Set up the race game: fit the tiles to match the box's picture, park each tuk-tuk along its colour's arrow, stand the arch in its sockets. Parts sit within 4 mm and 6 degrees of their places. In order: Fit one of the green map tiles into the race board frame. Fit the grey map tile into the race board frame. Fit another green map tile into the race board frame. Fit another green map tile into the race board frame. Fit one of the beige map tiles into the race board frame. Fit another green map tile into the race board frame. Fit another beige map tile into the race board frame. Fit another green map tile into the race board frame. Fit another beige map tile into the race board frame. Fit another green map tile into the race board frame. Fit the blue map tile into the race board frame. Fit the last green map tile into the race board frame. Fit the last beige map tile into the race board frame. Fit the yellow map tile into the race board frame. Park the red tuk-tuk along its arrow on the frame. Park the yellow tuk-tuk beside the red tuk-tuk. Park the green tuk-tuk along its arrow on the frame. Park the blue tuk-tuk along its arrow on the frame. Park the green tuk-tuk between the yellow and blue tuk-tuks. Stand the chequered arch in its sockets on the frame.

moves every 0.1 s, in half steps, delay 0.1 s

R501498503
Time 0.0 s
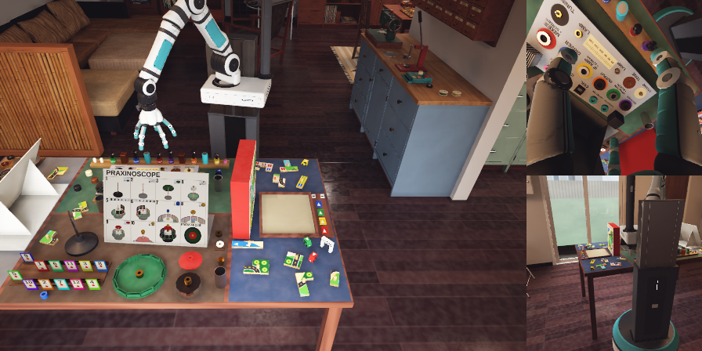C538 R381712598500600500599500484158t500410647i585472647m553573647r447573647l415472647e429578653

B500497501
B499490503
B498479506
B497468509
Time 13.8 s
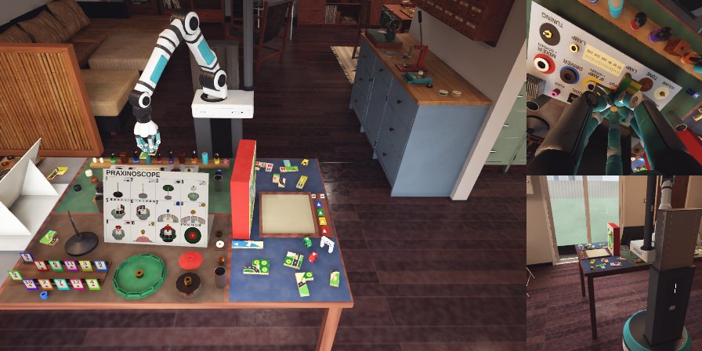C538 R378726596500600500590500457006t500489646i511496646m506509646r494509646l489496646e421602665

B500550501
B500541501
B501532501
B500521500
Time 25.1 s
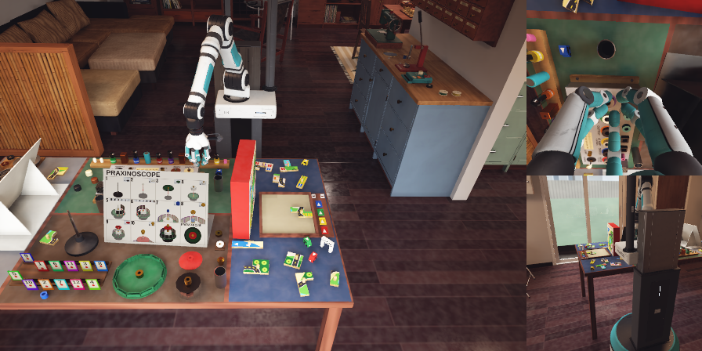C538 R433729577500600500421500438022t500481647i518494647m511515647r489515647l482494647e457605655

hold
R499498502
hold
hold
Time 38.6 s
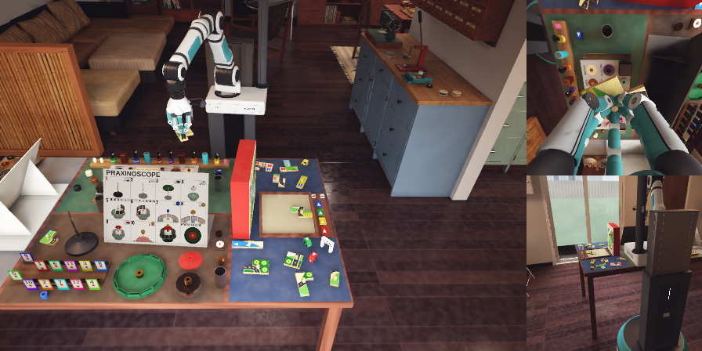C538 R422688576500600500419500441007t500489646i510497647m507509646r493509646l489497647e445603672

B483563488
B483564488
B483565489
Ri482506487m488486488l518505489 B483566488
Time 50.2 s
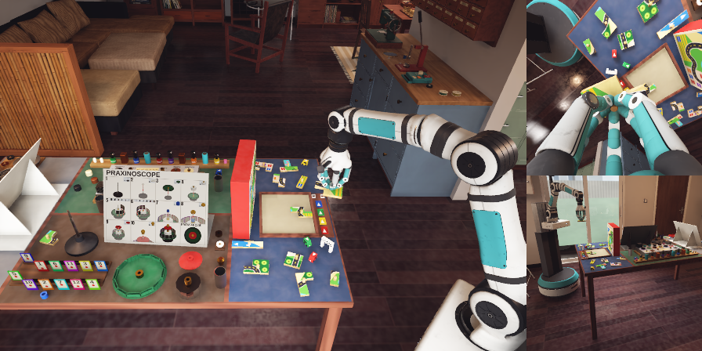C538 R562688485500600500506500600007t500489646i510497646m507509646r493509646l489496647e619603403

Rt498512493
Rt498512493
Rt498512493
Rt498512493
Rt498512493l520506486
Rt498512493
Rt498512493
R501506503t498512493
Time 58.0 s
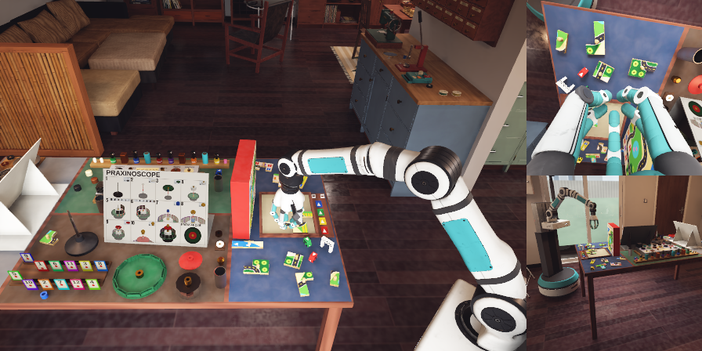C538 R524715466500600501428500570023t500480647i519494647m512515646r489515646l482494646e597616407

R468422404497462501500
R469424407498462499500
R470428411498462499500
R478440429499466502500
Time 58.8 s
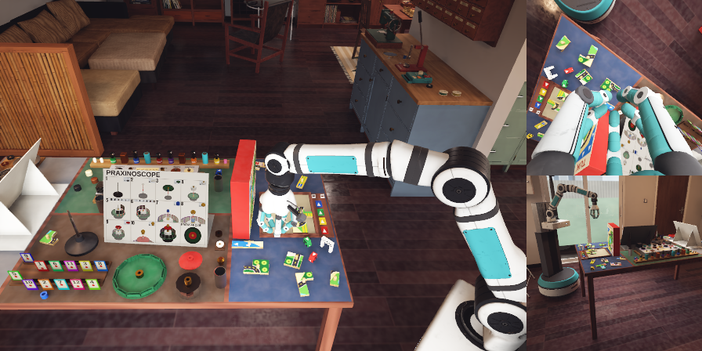C538 R512691436500600500405500530023t500480647i519494647m512515646r489515646l482494646e601606390

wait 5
R504498501
hold
R504498501
hold
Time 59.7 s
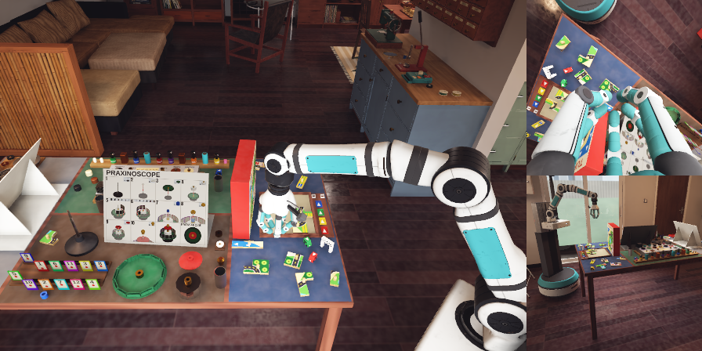C538 R512690436500600500404500529023t500480647i519494647m512515646r489515646l482494646e601606389

hold
B500501500
B502504498
B504508496
B506513493
B508517491
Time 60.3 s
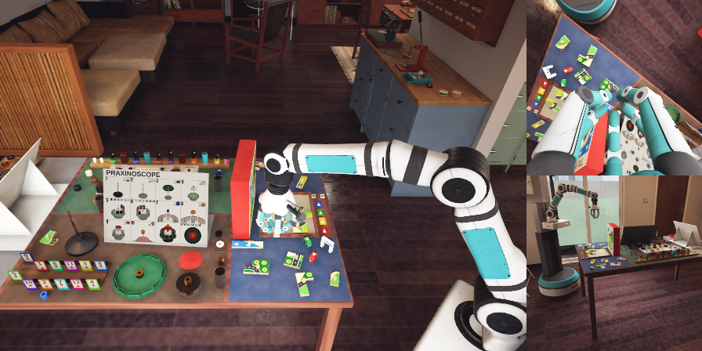C538 R512690436500600500404500529023t500480647i519494647m512515646r489515646l482494646e599606389

B510522489
B512526487
B514531485
B517534482
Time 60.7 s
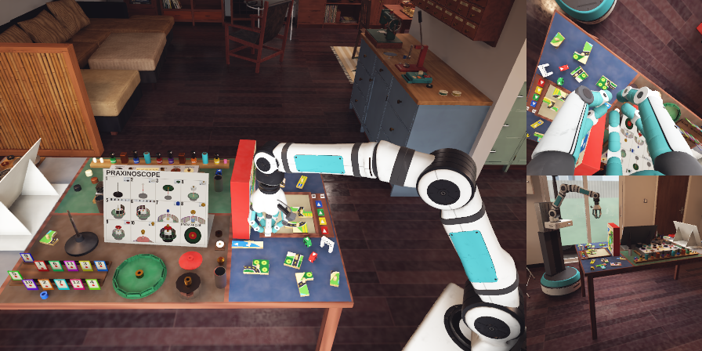C538 R505690437500600500405500532023t500480647i519494647m512515646r489515646l482494646e591606387

B519538480
B520542478
B522546477
B524549475
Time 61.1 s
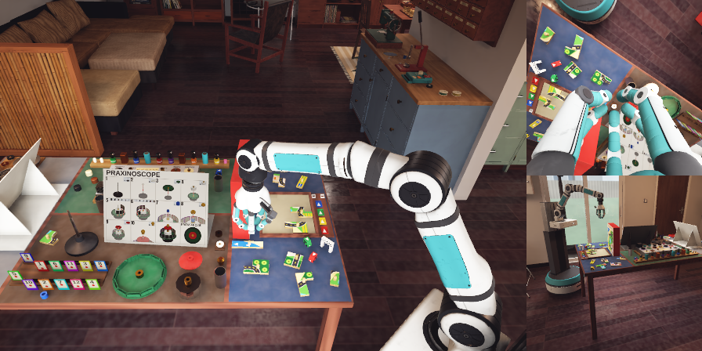C538 R493690439500600500407500538023t500480647i519494647m512515646r489515646l482494646e576606385

B525552474
B526555472
B528557470
B530560469
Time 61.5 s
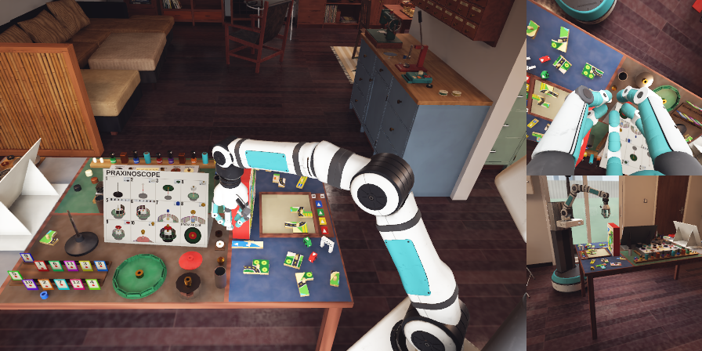C538 R477690443500600500411500545023t500480647i519494647m512515646r489515646l482494646e556606383

B531562468
B531564467
B532565466
B533567466
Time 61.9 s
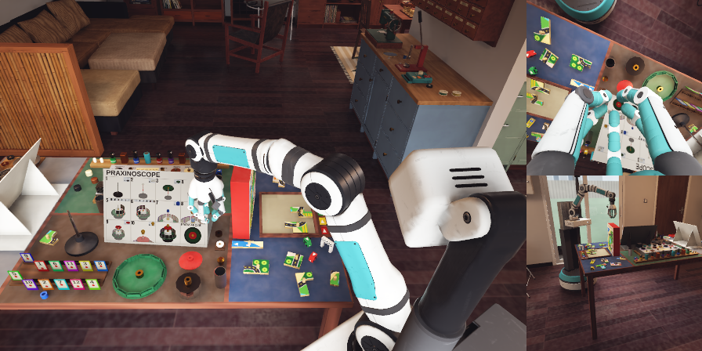C538 R458690451500600500415500553023t500480647i519494647m512515646r489515646l482494646e531606383

B534568465
B534568465
B534569465
B534569465
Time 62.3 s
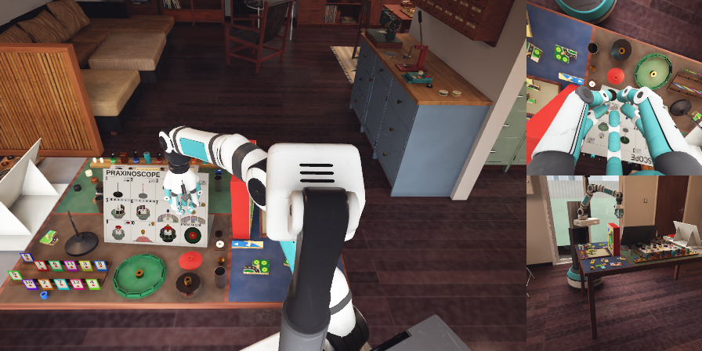C538 R438690460500600500421500561023t500480647i519494647m512515646r489515646l482494646e504606385

B534569464
B533568465
B533567465
B533566466
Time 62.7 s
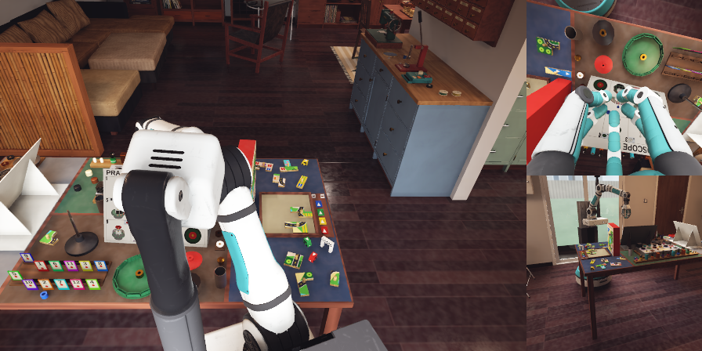C538 R419690472500600500428500569023t500480647i519494647m512515646r489515646l482494646e477606390

B532564467
B531563468
B530561468
B529559469
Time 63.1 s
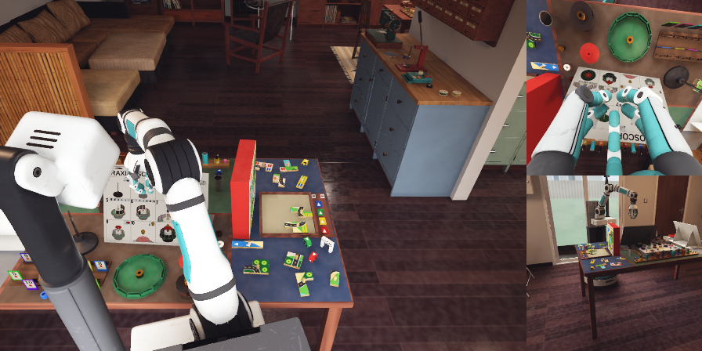C538 R403690484500600500435500576023t500480647i519494647m512515646r489515646l482494646e452606398

B527556471
B526554473
B524551474
B523547476
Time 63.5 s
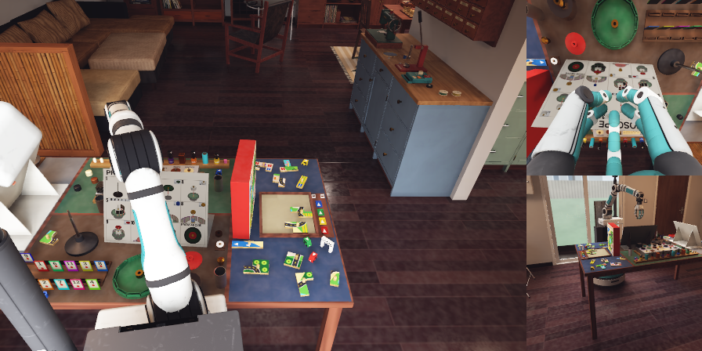C538 R390690497500600500442500581023t500480647i519494647m512515646r489515646l482494646e431606406

B521544477
B520540479
B518537481
B515533484
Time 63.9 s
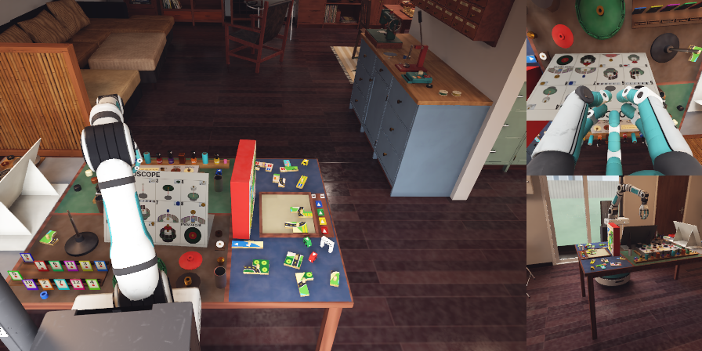C538 R380690508500600500448500585023t500480647i519494647m512515646r489515646l482494646e415606414

B513528486
B511524488
B509520490
B507515492
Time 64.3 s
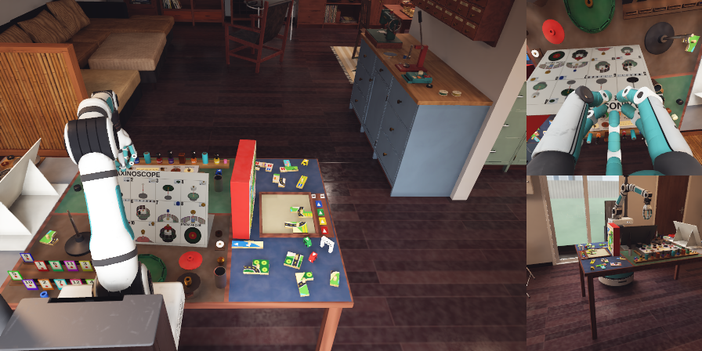C538 R374690515500600500451500587023t500480647i519494647m512515646r489515646l482494646e405606420

B505510494
B503506496
hold
hold
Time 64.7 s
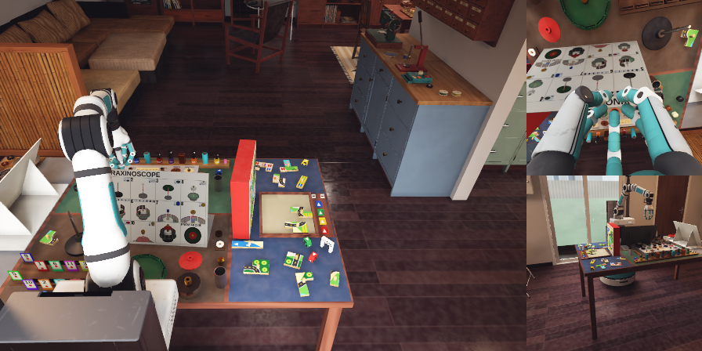C538 R372690518500600500453500588023t500480647i519494647m512515646r489515646l482494646e401606422

hold
hold
hold
R489506496500496500500
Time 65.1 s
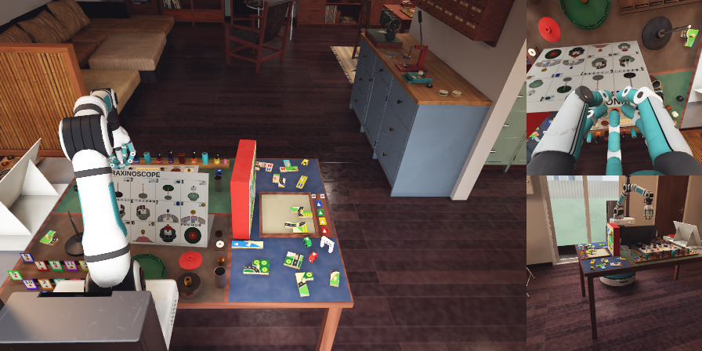C538 R372690518500600500453500588023t500480647i519494647m512515646r489515646l482494646e401606422

R471516491500492500500
R446530484500484500500
R424542480500476500500
R407554475500468500500
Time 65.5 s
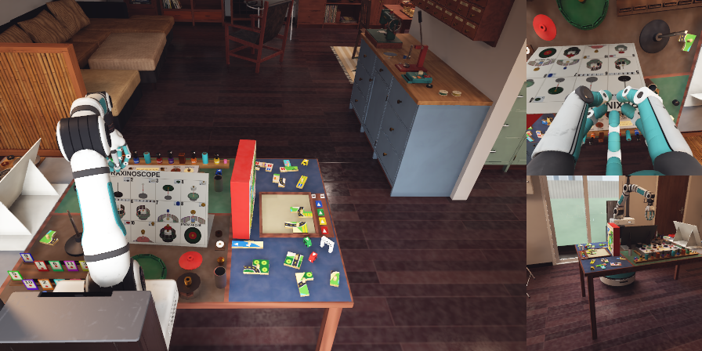C538 R365694517500600500448500585023t500480647i519494647m512515646r489515646l482494646e398607423

R400558475502462501500
R399558474501458503500
R400556475499458502500
R400558475500458500500
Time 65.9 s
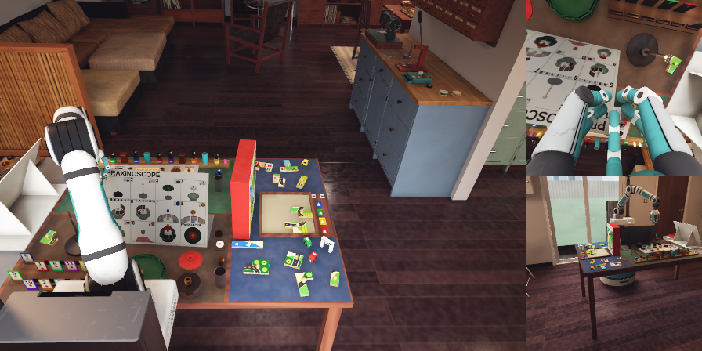C538 R344706512500600500427500568023t500480647i519494647m512515646r489515646l482494646e389611426

R400558475502458501500
R399556474501458503500
R399556474499458502500
R399558474500458500500
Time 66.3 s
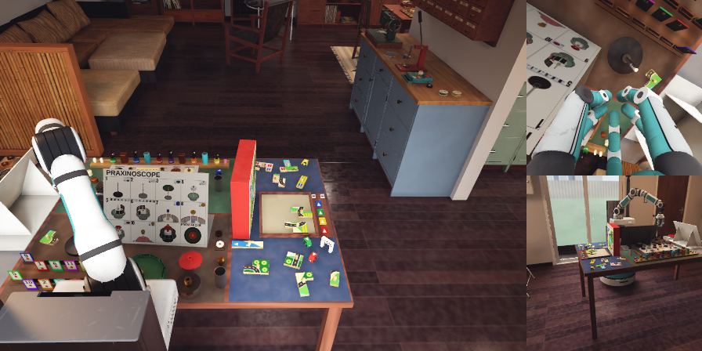C538 R322719507500600500410500543023t500480647i519494647m512515646r489515646l482494646e378620429

R400558475502460501500
R400556475501464503500
R402558475499470502500
R418562479499480502500
